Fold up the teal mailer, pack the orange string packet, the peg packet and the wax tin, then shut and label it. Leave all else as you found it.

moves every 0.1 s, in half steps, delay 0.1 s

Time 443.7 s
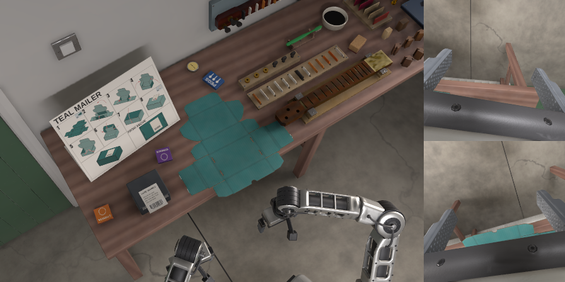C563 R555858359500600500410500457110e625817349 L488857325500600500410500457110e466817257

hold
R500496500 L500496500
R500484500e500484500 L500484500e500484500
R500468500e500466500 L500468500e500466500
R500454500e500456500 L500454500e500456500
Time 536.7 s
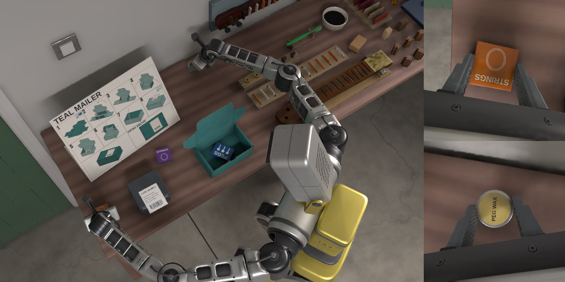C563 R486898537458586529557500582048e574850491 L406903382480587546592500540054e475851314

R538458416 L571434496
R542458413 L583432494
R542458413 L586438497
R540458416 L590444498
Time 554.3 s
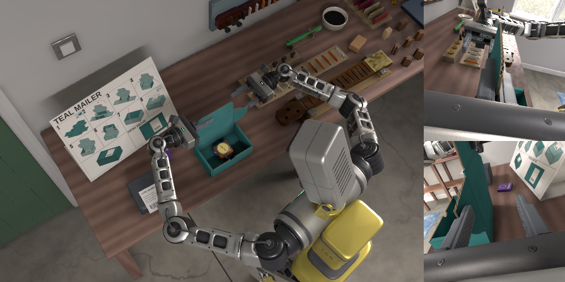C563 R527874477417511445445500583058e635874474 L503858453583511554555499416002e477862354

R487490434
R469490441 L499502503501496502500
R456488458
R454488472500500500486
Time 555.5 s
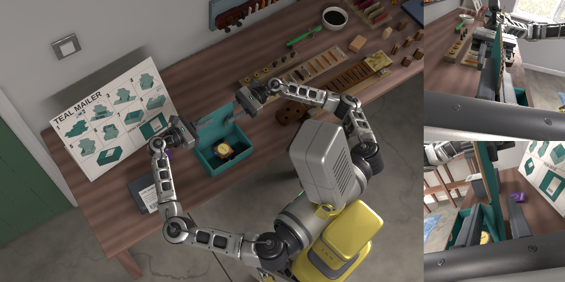C563 R515871460417511445444500583032e630876474 L503858453582511556556499417002e477862354

hold
hold
hold
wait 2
L500500500500500500518
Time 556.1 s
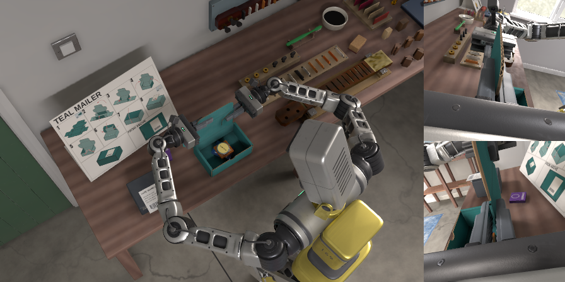C563 R515871460418511444443500582007e630876474 L503858453583511555556499417002e477862354

hold
hold
hold
L483500489
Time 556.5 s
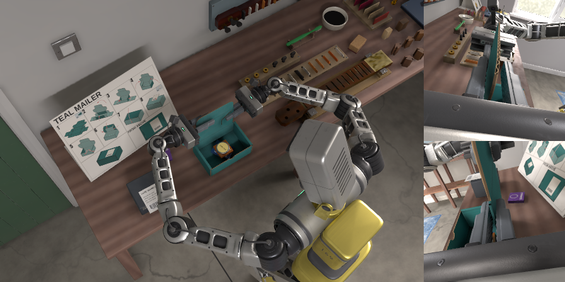C563 R515871461417511445444500583007e630875474 L503858453583511555556499417020e478862354

L453500468
R499500498 L430500452
L424500448
L436502463496500506493
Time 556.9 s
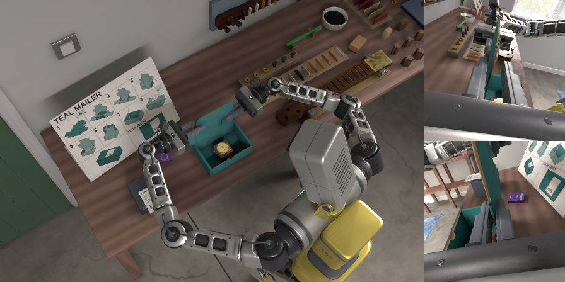C563 R515871461417511445444500583007e630875474 L493858446583511555556499417020e476861350

L458508489488500515500
L475514507485500522495
L481514513483500525500
L479514512483500525493
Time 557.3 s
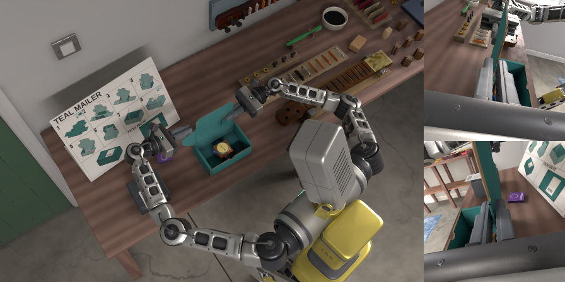C563 R515871461417511445444500583007e630876474 L484860444580524554556499417006e475856351

L479516512483500525500
L482528509486500520500
L490546501493500511500
L497564497
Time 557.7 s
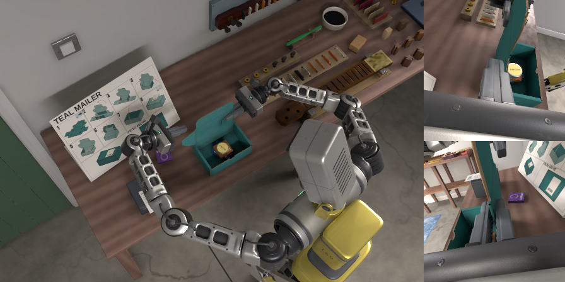C563 R515871461417511445444500583007e630876474 L480864446575542550556499417000e476850357

L500568494
L505552485
L513526472
L523506464e486506443
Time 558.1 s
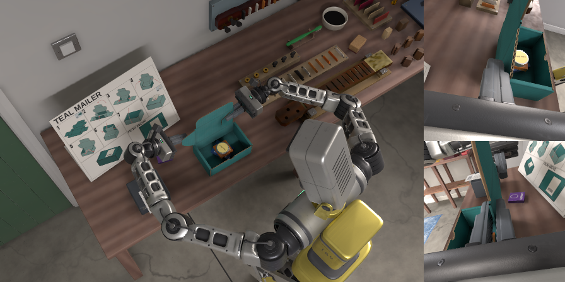C563 R515871461417511445444500583007e630876474 L481877443575543550556499417000e476856355

L533498461
L541498465
L546498475
L545500488
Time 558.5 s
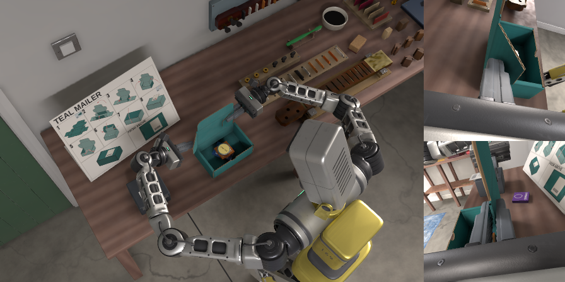C563 R516871459420510441441500581007e629876474 L488877436575543551557500418000e474857343

L542500500
R501500502506508504500 L534502501
R507502489517504513500 L523506494
R512502479526500519500e522504496 L514512486
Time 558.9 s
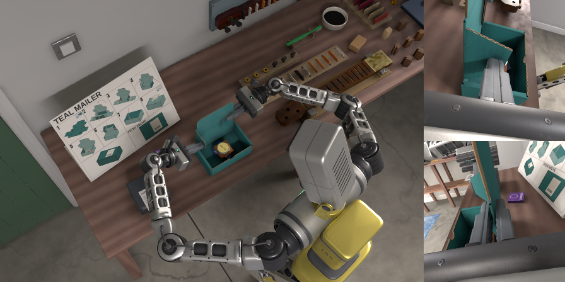C563 R516871460417511445445496583007e631876474 L495877435575543550556499417000e474858339

R513504476528500520500 L512514485
R513506476531500521500 L512516485
R514508478531500521500 L512518487
R512510479529500522500 L509518488
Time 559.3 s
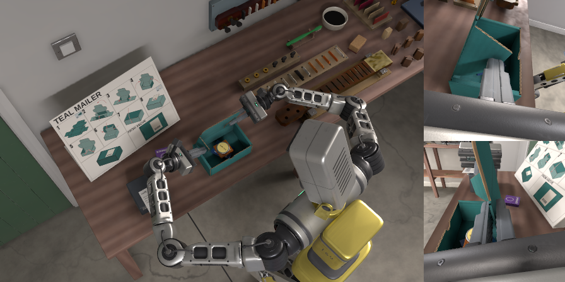C563 R519872455415511448447470580007e635877473 L498880432575542551556499417000e474860335

R512510479529498522500 L509520488
R512512481529498522500 L509520488
R512514481528498520500 L507522489
R510514481528500520500 L506522492
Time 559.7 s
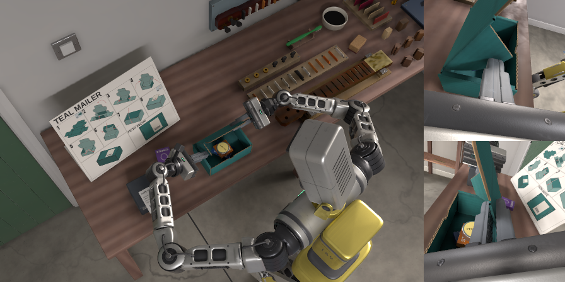C563 R522874451414509450453446570007e639880470 L499884430575542551556499417000e474861332

R510516481528500520500 L506522494
R508514487521498518500 L505518496
R504506492510498509500
hold
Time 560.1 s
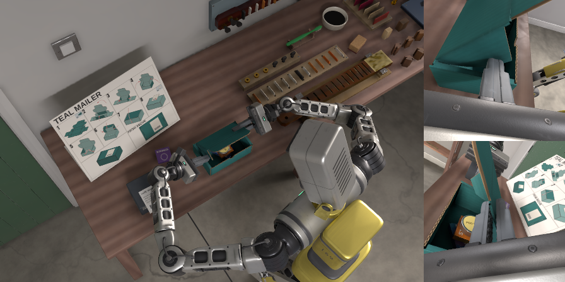C563 R524877449413508451461429559007e642884467 L500888428575542550556499417000e475863330

hold
hold
L478486485490488495500
L456470471480474490500
L467456478474464486500
